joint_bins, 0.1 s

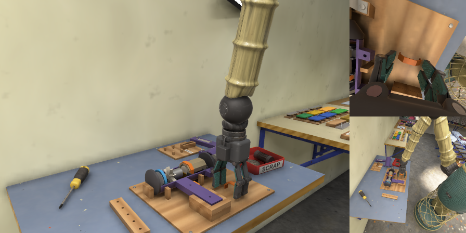R joints 149 16 -27 133 10 -12 77, 467 -465 25, 1 0 -100, -89 46 -1, 66. Torso joints 592. Base. Camera 344 240 411, 38 -89 -25, -92 -39 1

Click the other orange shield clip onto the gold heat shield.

128 128 128 128 128 128 128 59 128 128 128 128
